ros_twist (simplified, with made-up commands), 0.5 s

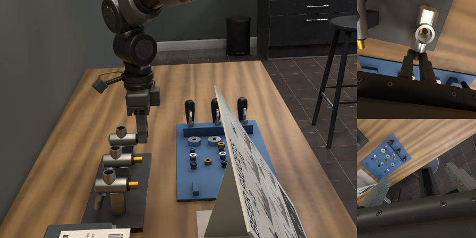R 456 20 511, 0 0 -100, 0 -100 0, 110. L 523 405 82, -1 0 -100, 35 -94 0, 13. Camera 67 1291 552, 35 -85 -40, -93 -36 -5

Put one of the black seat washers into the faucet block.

right_twist: {linear: {x: 0.000, y: 0.000, z: 0.000}, angular: {x: 0.00, y: 0.00, z: 0.00}}
right_gripper: {position: 0.110}
left_twist: {linear: {x: 0.000, y: 0.000, z: 0.000}, angular: {x: 0.00, y: 0.00, z: 0.00}}
left_gripper: {position: 0.026}
